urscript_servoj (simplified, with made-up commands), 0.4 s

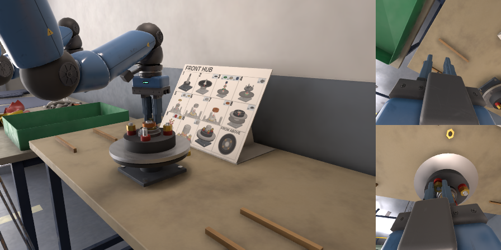R joints -22 13 95 0 -108 -2, 482 -51 139, 0 0 -100, 41 -91 0, 20. L joints 25 8 110 0 -110 0, 460 397 186, 14 7 -99, 42 -91 0, 30. Torso joints 837. Base. Camera 32 -735 341, 62 74 -26, 76 -65 -2
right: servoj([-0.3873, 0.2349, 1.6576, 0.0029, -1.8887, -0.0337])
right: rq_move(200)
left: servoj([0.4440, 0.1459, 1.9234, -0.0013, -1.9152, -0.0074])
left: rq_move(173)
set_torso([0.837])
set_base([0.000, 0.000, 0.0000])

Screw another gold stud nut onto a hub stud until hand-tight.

right: servoj([-0.3846, 0.2345, 1.6541, 0.0080, -1.8891, 0.8072])
right: rq_move(255)
left: servoj([0.4436, 0.1457, 1.9242, -0.0014, -1.9157, -0.0071])
set_base([0.000, 0.000, 0.0001])
